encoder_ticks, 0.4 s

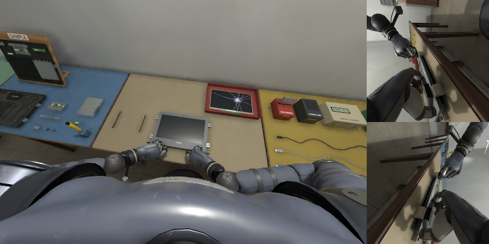R joints 29 45 -106 132 -38 -61 19, 279 -55 34, 70 -9 -71, 12 99 0, 21, tips 17 21 107, 17 70 108, 6 45 63, -10 43 56, -22 42 51. L joints -12 66 -55 130 -43 -16 9, 301 152 37, 78 -8 -62, 9 100 -1, 21, tips 17 -22 107, 17 -70 108, 6 -45 63, -10 -42 56, -22 -42 51. Torso joints 757. Base. Head 5 62. Camera 116 5 649, 47 4 -88, 9 -100 0
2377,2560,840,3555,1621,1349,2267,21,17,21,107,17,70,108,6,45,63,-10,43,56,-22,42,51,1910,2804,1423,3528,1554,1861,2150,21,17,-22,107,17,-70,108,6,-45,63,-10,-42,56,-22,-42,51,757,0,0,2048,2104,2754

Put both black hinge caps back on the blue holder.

2344,2538,848,3546,1599,1302,2280,5,17,34,103,19,57,103,6,45,63,-10,43,56,-21,41,52,1646,2664,1710,3478,1175,2022,2334,6,18,-33,103,19,-58,103,6,-45,63,-10,-42,57,-22,-42,50,757,0,0,2048,2103,2754
